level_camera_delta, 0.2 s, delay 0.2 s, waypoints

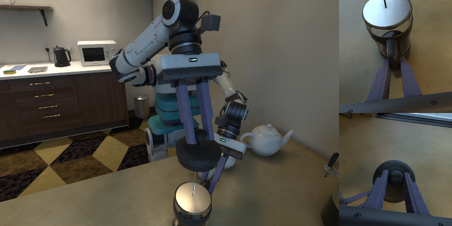R 66 214 309, 17 86 -48, -94 0 -34, 31. L 120 456 385, -40 73 -55, -81 0 58, 20. Camera 571, 1 46 89, 100 -2 0

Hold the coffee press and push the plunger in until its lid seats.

R500558500501501500492 L500500500500499500480
